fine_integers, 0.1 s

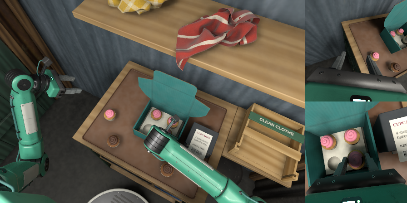R 542 -20 75, 46 0 -89, 0 -100 0, 52. L 500 412 196, 63 -32 -71, -45 -89 0, 63. Base. Camera 266 -96 901, 42 22 -88, 50 -87 1
54184,-2002,7516,30520,-47,7392,5220,50013,41233,19647,26763,-6368,11105,6255,0,0,0

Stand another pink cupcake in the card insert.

54105,-2065,5530,30524,-35,7381,5172,49948,41181,19629,26759,-6366,11107,6255,8,-17,-3
